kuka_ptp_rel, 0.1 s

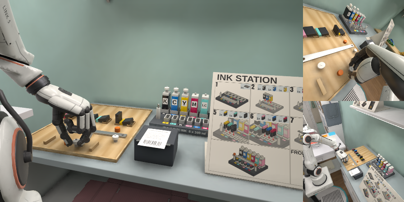R joints -38 2 133 -63 71 106, 433 121 40, -1 -2 -100, 50 -86 1, 16, tips 21 46 177, 34 86 178, 9 80 178, -14 57 93, -30 55 85. Torso joints 472. Base. Camera -72 -251 347, 93 23 -28, 24 -97 2

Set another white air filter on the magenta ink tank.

PTP_REL {A1 2.90, A2 -1.10, A3 -0.12, A4 0.14, A5 -2.44, A6 -3.53}
GRIP(10.6)
SET_thumb({thumb_x 1.3, thumb_y 4.5, thumb_z -1.2})
SET_index({index_x -0.9, index_y -2.7, index_z -0.9})
SET_middle({middle_x 0.0, middle_y 3.7, middle_z -0.8})
SET_little({little_x 0.3, little_y 0.2, little_z -1.3})
